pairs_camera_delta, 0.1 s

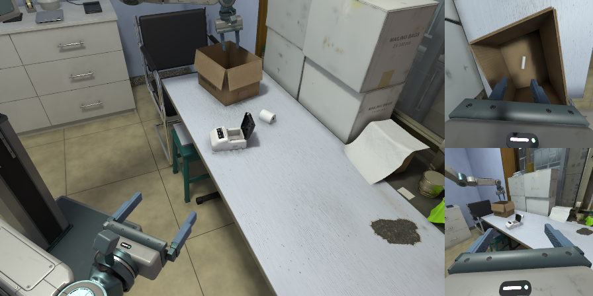R -113 116 570, 39 -55 74, 92 25 -29, 110. L 37 -448 1321, 11 73 68, -98 19 -5, 50. Camera 762, 0 -75 -66

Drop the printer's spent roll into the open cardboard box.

R: position x=+0 y=+0 z=+0 | L: position x=+0 y=-31 z=-28 rotation rx=-0.2 ry=-0.1 rz=+0.1 grip=+40
